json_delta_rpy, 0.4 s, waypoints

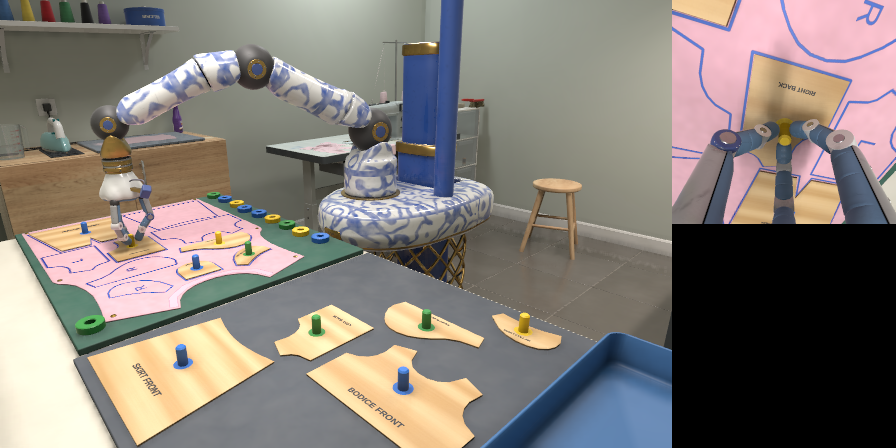R 635 -188 43, 0 0 -100, 97 -26 0, 15, tips 0 -15 147, 14 8 147, -14 8 147. Base. Camera 905 871 386, -60 -73 -32, -76 64 -3

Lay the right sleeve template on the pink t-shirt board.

{"arm": {"position": {"x": -0.8, "y": 1.8, "z": 13.5}, "grip": 0.18, "thumb": {"thumb_x": 0.0, "thumb_y": -5.7, "thumb_z": 0.0}, "index": {"index_x": 4.1, "index_y": 2.8, "index_z": 0.0}, "middle": {"middle_x": -4.4, "middle_y": 2.2, "middle_z": 0.0}}, "base": {"forward": 0.0, "left": 0.2, "turn_left": 0.0}}
